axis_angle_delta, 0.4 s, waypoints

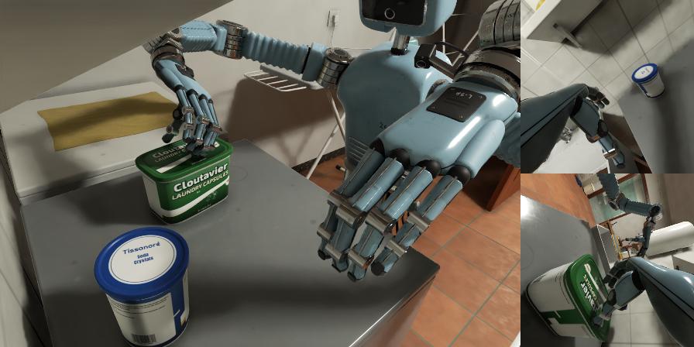R 657 -81 141, 51 12 -85, -19 98 3, 80, tips 16 39 130, 25 135 128, 6 136 127, -11 138 122, -27 141 107. L 630 321 213, 0 0 -100, -100 -1 0, 108, tips 16 -21 126, 24 -156 127, 6 -157 126, -11 -158 122, -28 -157 102. Camera 891 444 434, -53 -65 -54, -79 61 4

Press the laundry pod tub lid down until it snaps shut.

right position: -0.1 0.0 -1.3; thumb: 0.0 0.1 -0.3; index: 0.0 0.0 -0.1; middle: 0.0 0.1 0.0; ring: 0.0 0.0 0.0; little: 0.0 0.0 0.0
left thumb: 0.0 0.0 0.0; index: 0.0 0.0 0.0; middle: 0.0 0.0 0.0; ring: 0.0 0.0 0.0; little: 0.0 0.0 -0.1
